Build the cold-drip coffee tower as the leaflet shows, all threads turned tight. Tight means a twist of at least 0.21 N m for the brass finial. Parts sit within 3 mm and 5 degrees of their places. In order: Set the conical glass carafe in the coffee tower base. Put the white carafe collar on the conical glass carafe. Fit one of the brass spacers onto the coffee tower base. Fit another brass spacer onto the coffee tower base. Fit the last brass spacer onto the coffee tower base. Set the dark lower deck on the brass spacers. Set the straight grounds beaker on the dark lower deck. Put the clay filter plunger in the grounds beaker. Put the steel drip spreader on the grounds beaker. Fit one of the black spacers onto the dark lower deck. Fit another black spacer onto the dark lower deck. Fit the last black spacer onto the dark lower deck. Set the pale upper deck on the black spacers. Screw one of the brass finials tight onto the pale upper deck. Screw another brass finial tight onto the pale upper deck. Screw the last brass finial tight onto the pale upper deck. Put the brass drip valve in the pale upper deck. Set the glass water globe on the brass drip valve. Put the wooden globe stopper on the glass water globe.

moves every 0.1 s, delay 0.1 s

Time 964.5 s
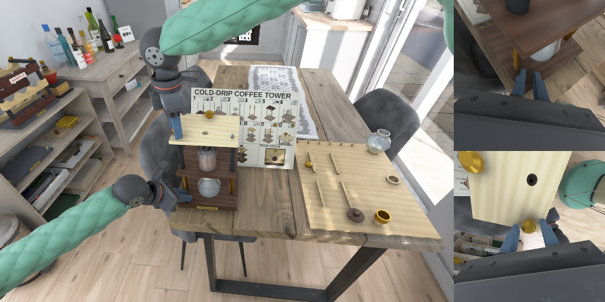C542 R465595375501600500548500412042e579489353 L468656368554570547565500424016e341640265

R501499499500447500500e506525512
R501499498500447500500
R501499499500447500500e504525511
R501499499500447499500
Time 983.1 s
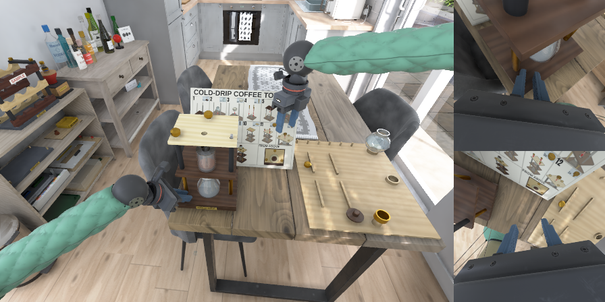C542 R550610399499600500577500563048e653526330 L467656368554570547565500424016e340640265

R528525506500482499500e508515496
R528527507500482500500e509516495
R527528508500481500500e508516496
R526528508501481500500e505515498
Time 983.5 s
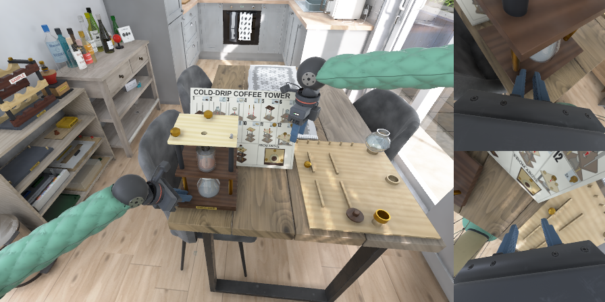C542 R561620401500600500560500580048e657531328 L467656368554570547565500424016e340640265

R524529509501481500500
R522528508500481500500
R521528508500481500500
R518525507501482499500
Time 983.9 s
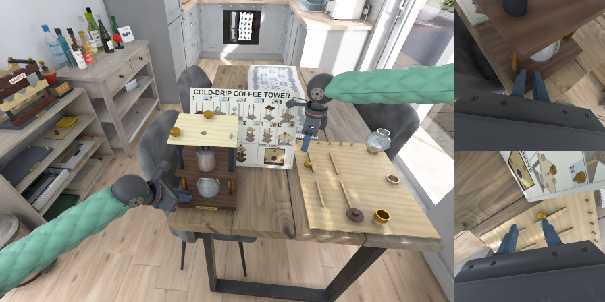C542 R571633406499600500535500594048e661537325 L467656368554570547565500424016e340640265

R517523507501482499500
R515522506500485500500e497509505
R514523505500489500500
R510520504
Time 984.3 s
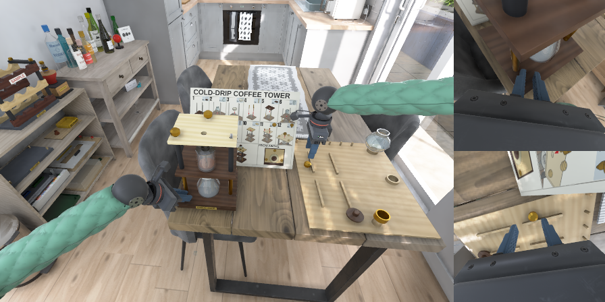C542 R579644409500600500511500599048e662543325 L467656368554570547565500424016e340640265

R506516502500498500500
R502508501
hold
hold
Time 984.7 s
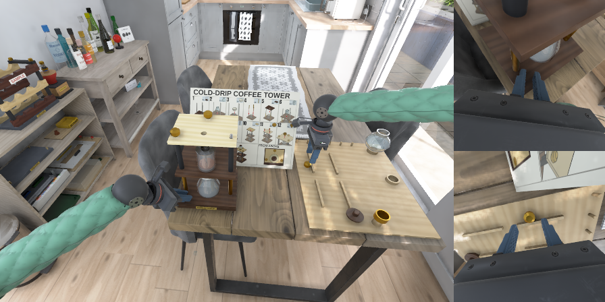C542 R581650410499600500507500600048e662546325 L467656368554570547565500424016e340640265

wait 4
R498498499
hold
R498498499
hold
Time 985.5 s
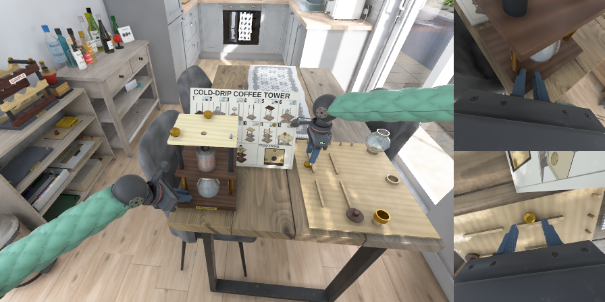C542 R581650410500600500507500600048e662546325 L467656368554570547565500424016e340640265

hold
hold
R499501499
R499505499
R499511499
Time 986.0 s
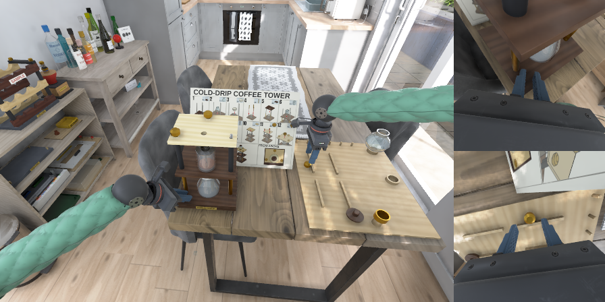C542 R580651410500600500507500600048e662546326 L467656368554570547565500424016e340640265

R499515500e492504509
R499517500e491505510
R499516500501501499500
R500512499
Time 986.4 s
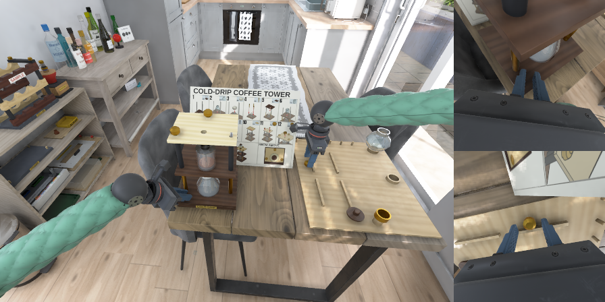C542 R580657410500600500507500600048e660546328 L467655368554570547565500424016e340639265

R499506499500500500500
R499502499
hold
hold
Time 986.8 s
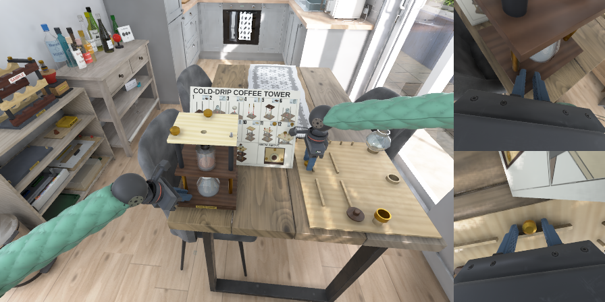C542 R580660410500600500508500600048e659548328 L467655368554570547565500424016e340639265

R499498499500500500472
hold
hold
hold
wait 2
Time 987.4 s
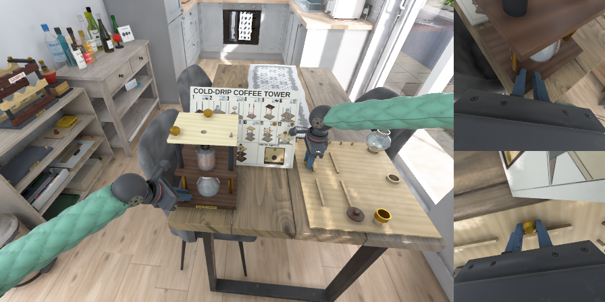C542 R580660410500600500508500600027e659548328 L467655368554570547565500424016e340639265

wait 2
R499491499
R499482498
R495474495500498500500
R491470492500494500500
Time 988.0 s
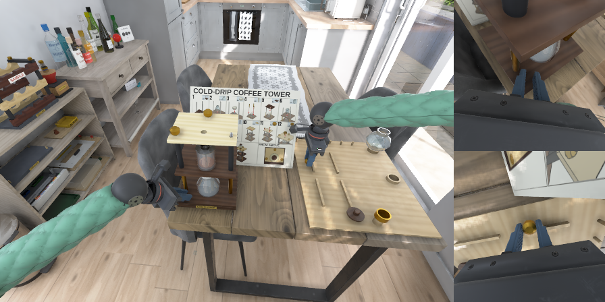C542 R580656410500600500507500600027e660547327 L467655368554570547565500424016e340639265

R489471490500488500500e499490500
R488474489500484500500e498490501
R486474488500482500500e498491501
R485473486500481499500e498492501
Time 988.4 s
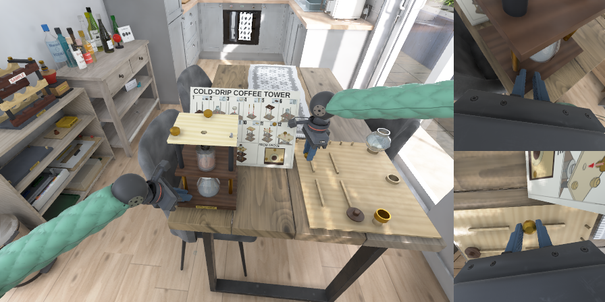C542 R575644406500600500488500599027e662543325 L467655368554570547565500424016e340639265

R483472485500481500500e496489502
R480471484500481500500
R478472484500481500500
R476473485500481500500
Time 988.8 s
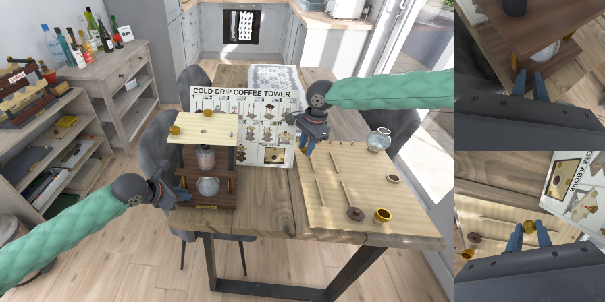C542 R568632399500600501461499592027e662537324 L467655368554570547565500424016e340639266

R474473484500481500500
R472474484500481500500
R471474483499481500500e486487512
R469473484499481500500e485485513
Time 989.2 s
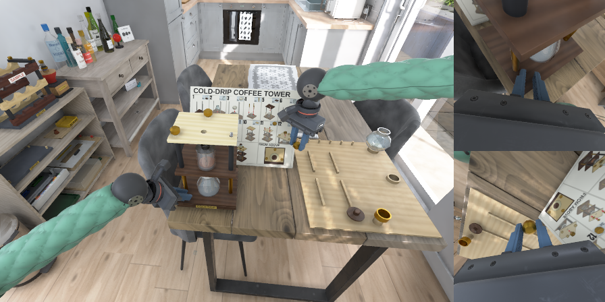C542 R555620392500600500433500574027e658532326 L467655368554570547565500424016e340639266

R467473484500482500500e482487515
R466474484500482500500e482488515
R465473484500481500500e480487516
R463471484500481500500e478486517
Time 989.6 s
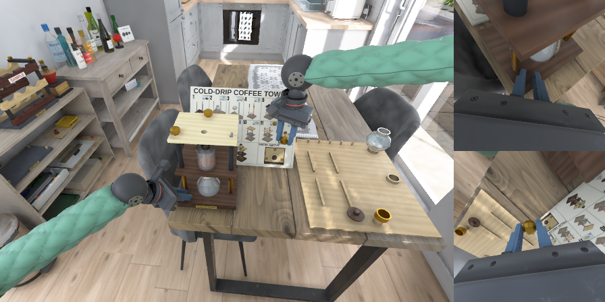C542 R543611386500600500417500556027e654527330 L467655368554570547565500424016e340639266

R463471485500481500500e477486517
R462469485500481500500e476486517
R463470486500482500500e474486517
R462470486500481500500e472485517
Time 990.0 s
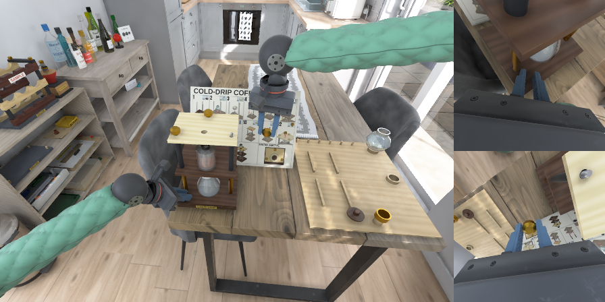C542 R527598380500600501405500530027e645520336 L467655368554570547565500424016e340639265

R462470487500481500500e471486517
R465471487500482501500e472488515
R469475489500482501500e475490513
R474481490500484500500e477493512
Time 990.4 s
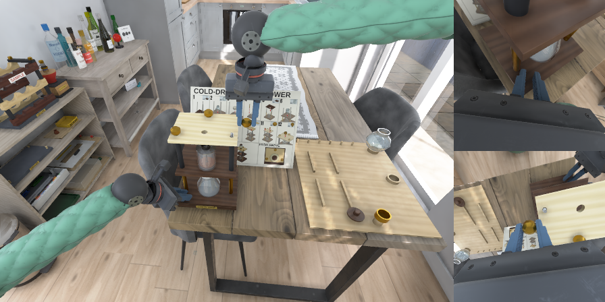C542 R511586374500600501400500502027e634513342 L467655368554570547565500424016e341639265

R480488492499490500500e481498511
R485493494e485499509
R493499497e491501506
R498503498
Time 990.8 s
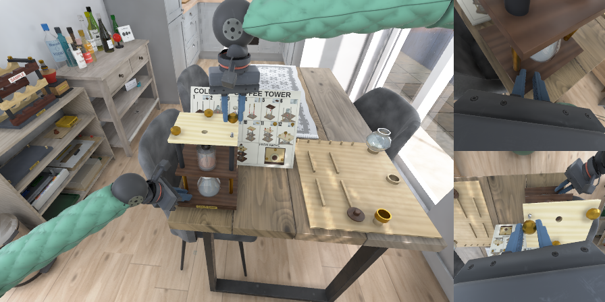C542 R503582372500600500400500490027e626510346 L467655368554570547565500424016e341639265

R501504499
R501503499
R501501499
hold
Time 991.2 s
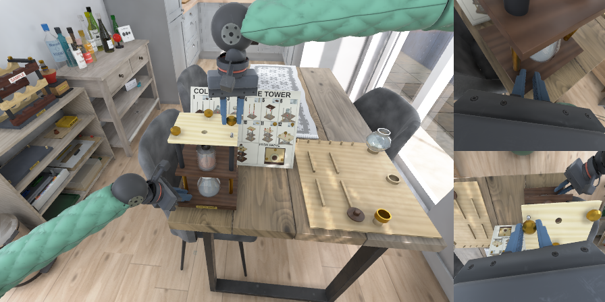C542 R503584372500600500400500490027e625511347 L467655368554570547565500424016e340639265

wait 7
R502499499
hold
R502499499
hold
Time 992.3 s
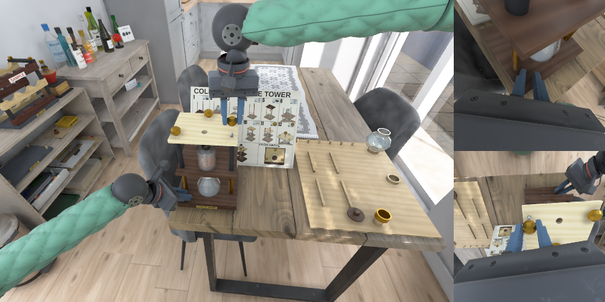C542 R503584372500600500400500490027e626511346 L467655368554570547565500424016e341639265

hold
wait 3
R501502499501500500500
R501506499
R501509499
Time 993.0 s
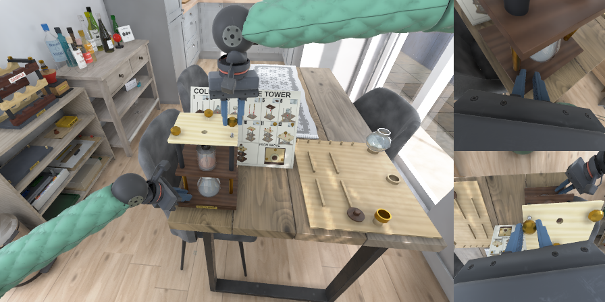C542 R503585372500600500400500490027e626511347 L467655368554570547565500424016e341639265

R501510499
R501508499
R501506500
R500505499
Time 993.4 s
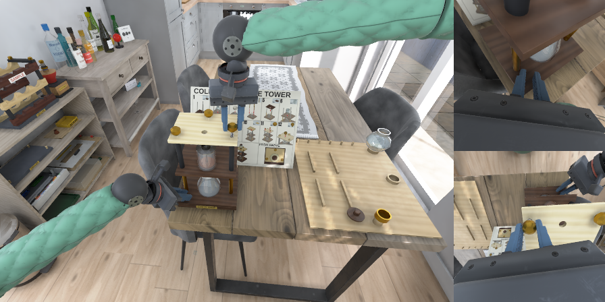C542 R504590372500600501400500490027e626514348 L467655368554570547565500424016e341639265

R500504499e495502503
R501503499
R501503499
R501502499
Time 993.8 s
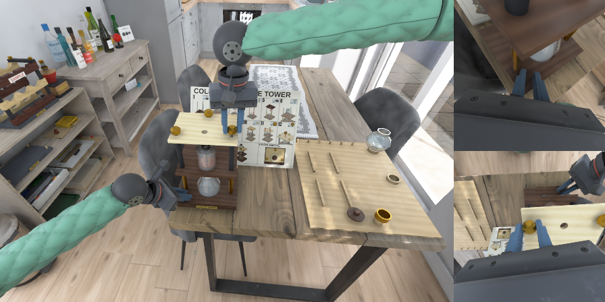C542 R503592372500600500400500490027e625514348 L467655368554570547565500424016e341639265

hold
hold
R501501499
R501503499500503500500
R500502499500521500500e495498502
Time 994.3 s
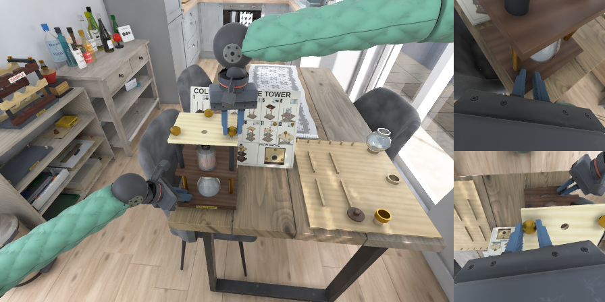C542 R503592372500600500400500490027e625514348 L467655368554570547565500424016e341639265

R500501499500541500500
R500501499500550500500e494491500
R500501499500552500500
R500501499501552500500e493489499
